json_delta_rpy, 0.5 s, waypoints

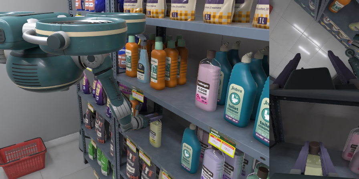R 363 -411 1036, 78 -62 -10, -62 -78 0, 26. L 293 -33 1263, 0 0 -100, 0 -100 0, 80. Camera -786 -523 1647, 91 20 -36, 21 -98 0

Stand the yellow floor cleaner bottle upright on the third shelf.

{"right": {"position": {"x": 0.6, "y": 0.4, "z": -3.7}, "grip": 0.01}, "left": {"position": {"x": 0.3, "y": -0.2, "z": 0.1}, "rotation": {"roll": 0.0, "pitch": -0.1, "yaw": 0.0}}}
